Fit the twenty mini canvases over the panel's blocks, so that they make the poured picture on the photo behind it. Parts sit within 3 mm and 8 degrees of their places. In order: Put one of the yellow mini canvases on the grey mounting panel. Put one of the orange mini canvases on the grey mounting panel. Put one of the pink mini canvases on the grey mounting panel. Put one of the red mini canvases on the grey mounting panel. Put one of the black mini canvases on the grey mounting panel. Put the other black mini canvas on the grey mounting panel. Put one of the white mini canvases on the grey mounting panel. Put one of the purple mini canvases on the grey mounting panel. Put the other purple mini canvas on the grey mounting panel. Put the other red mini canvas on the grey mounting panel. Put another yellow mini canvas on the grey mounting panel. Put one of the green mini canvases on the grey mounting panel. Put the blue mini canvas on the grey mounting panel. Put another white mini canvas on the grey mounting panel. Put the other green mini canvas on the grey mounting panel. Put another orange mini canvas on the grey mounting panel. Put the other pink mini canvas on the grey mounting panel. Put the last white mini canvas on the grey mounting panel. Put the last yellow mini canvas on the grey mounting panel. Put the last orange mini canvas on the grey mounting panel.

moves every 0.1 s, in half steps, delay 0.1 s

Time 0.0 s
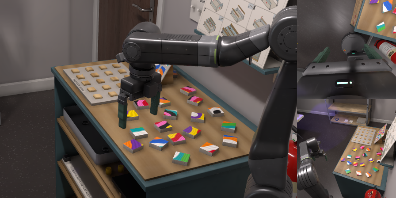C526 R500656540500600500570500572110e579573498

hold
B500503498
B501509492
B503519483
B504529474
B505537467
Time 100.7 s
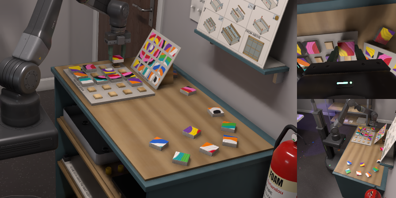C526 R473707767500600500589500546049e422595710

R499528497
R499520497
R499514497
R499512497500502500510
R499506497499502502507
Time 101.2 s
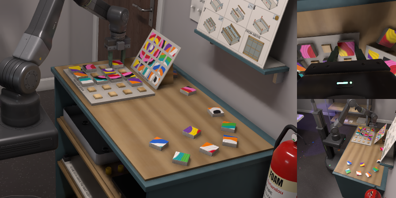C526 R473713767500600500589500546049e424598713

R499502497
hold
hold
hold
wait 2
R499474497
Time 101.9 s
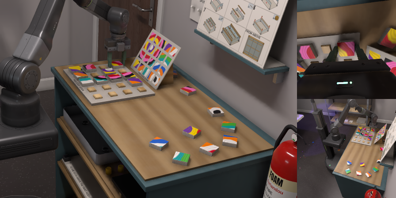C526 R473714767499600499589501545056e424599713

R501452494
R514448471503504499500
R530456446501512498508
R543468419500518500500
R553480401500524500500
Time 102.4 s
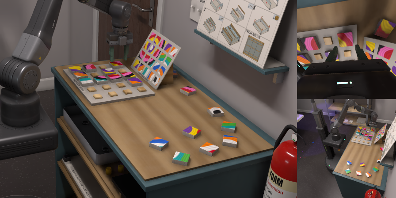C526 R477704761500600500591500541056e423593706

R560486394500526500500
R558490393500526500500
R558492393500528500500
R558494393498528499500
R559496395498528499500
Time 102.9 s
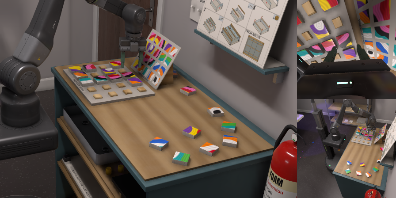C526 R492701733499600501598500518064e429588692

R557498394498528499500
R558498393498528499500
R557498394500528500500
R559500395500528500500
R559502395498528499500
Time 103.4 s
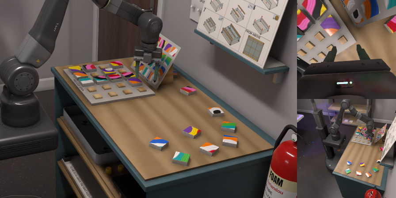C526 R509700703499600501600501491064e437588680

R559502395498526499500
R557502394498526499500
R557504394498528499500
R557504394500526500500
R557506394500526500500
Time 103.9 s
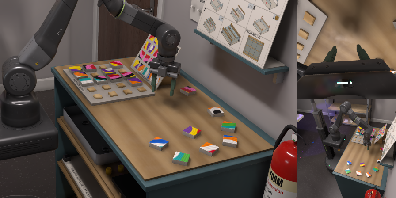C526 R525701674500600500594500465064e448592669

R559506395498526499500
R558508397498524499500
R554508400499524497500
R549510408499520497500
R542510421498516499500
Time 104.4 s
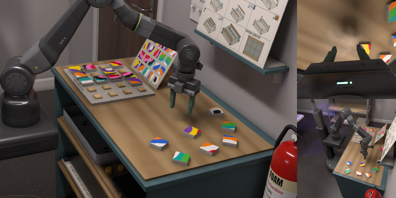C526 R542704645500600500582501443064e461600657

R534510439500510500500
R525510455500506500500
R512504475498504499500
R501500494
hold
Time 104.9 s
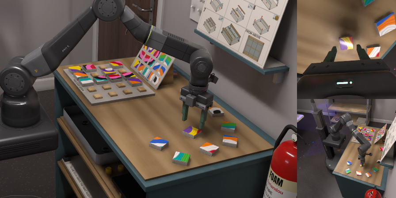C526 R550707629500600500577500436064e469608649

hold
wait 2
R496498503
R495496504
hold
hold
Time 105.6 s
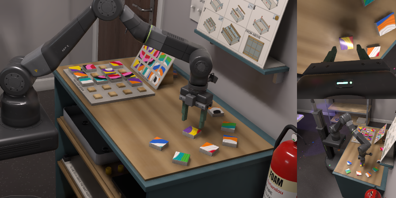C526 R550706630500600500577500436064e469607649

hold
R499524502500496500500
R501546503500494500500
R501546503
R497534501501498498476
R497518501
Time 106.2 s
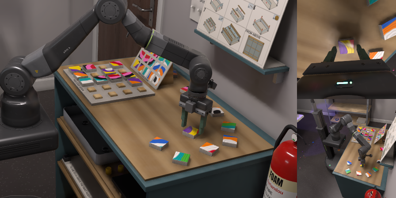C526 R550714630499600500578500438064e472610649

R497506501
hold
hold
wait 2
R497476501
R494454506
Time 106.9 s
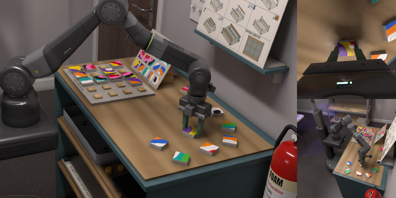C526 R550717630500600500579500438049e472611649

R479446525500488500500
R464456548500474500500
R449466570500460500500
R440476583500450500500
R434484589500444500500
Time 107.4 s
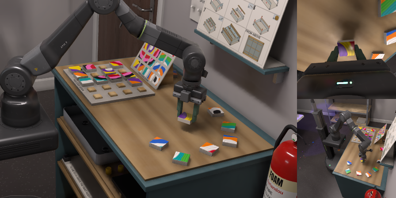C526 R543706640500600500589500454049e463602654

R434488589500442500500
R434490589500444500500
R434490589499444502500
R434492589500442500500
R434494589502442501500
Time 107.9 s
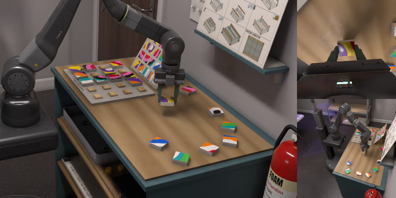C526 R526703665500600500600500506049e449592665

R434494589502442501500
R434496589500442500500
R434496589500442500500
R434498589502442501500
R434498589502442501500
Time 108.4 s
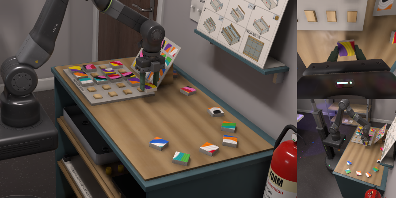C526 R508702690500600499581500559049e436586674

R434498589500442500500
R434498589500442500500
R434500589502444501500
R434502589502444501500
R434502589502444501500
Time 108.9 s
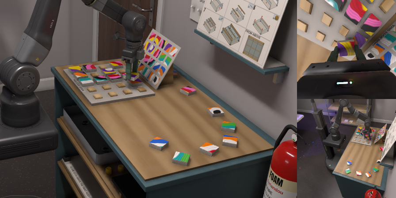C526 R490702715500600500537500593049e426584683

R434502589502444501500
R434504589502446501500
R433506591500446500500
R434506589500448500500
R441506581502456501500
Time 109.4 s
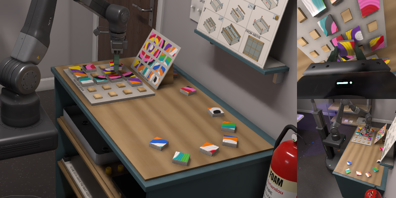C526 R472703740500600499484501599049e419585693

R449508570502466501500
R457510556502476501500
R467510543502484501500
R481506521
hold
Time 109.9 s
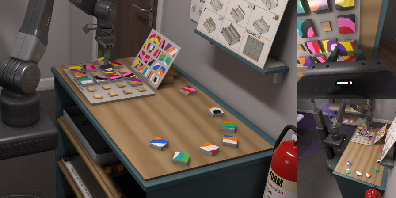C526 R459706759500600500455500589049e414589703

hold
R501498498
R501500498
R501512498
R501524498501500498500
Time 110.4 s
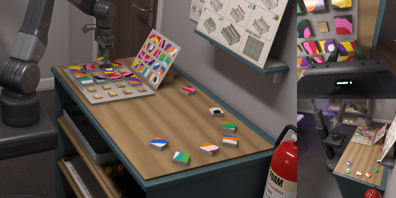C526 R459707760500600500454500589049e414589704

R501526498
R499522497
R499516497
R499510497500502500510
R498508499502502501507
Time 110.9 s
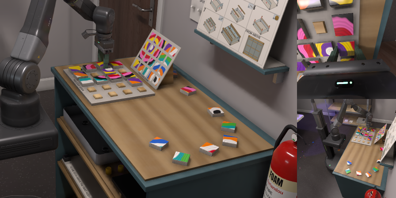C526 R459713760500600500454500589049e416591707

hold
hold
hold
hold
hold
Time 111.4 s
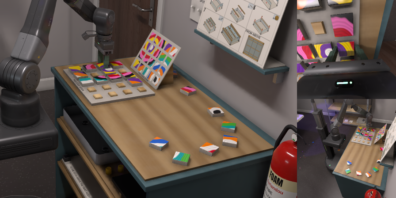C526 R459714760500600501455500589056e416592707

hold
hold
R500498496
R501498494
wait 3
R499476497
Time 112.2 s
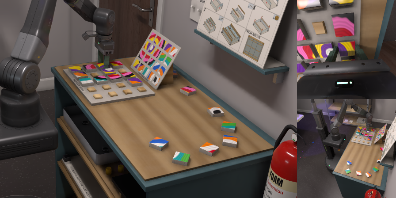C526 R459714760500600501455499589056e416592707

R503454495
R522450478499502497500
R545458457499506493508
R568468437499510490500
R583478423498512487500
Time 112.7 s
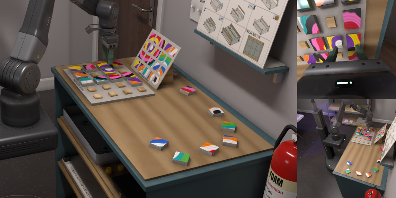C526 R466704753504600500458501591056e415588700

R592486418497514485500
R593490417497514485500
R592492418498514483500
R591494416498516483500
R591496416500516484500
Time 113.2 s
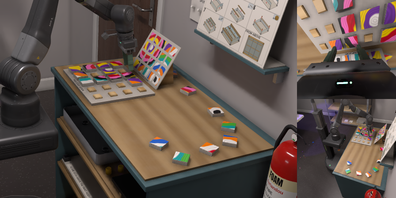C526 R491700731517599497471508595064e422585691

R593496417500514484500
R593496417501514482500
R592498418501514482500
R592500418501514482500
R592500418501514482500
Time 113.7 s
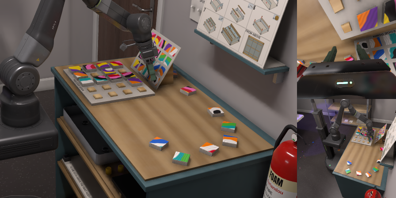C526 R516700708531595494486511598064e431586684

R593498417501514482500
R593500417501514482500
R592502418503514483500
R592500418504514481500
R592500418504514481500
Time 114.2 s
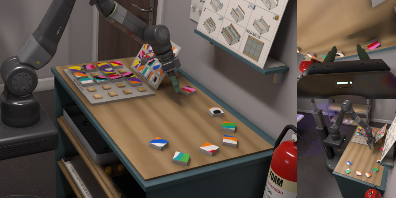C526 R542700685544589491501510600064e444591677

R592504418503512483500
R593504419504512484500
R592504418505512482500
R589504419504510484500
R587506423504510484500
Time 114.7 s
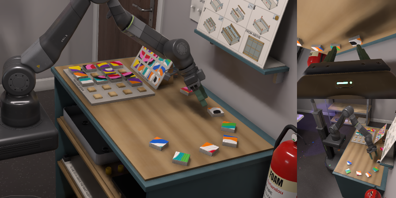C526 R567702662555582488514505599064e458599668

R580508430503510486500
R568510440501508489500
R554508452502504492500
R538508464501502494500
R520504481
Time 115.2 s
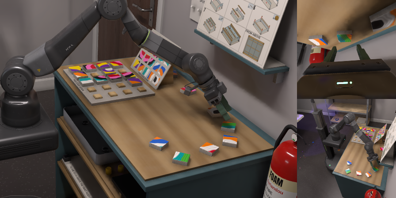C526 R586704645562577487521500598064e471610661

R505498496
hold
hold
R497500501
hold
R496500503
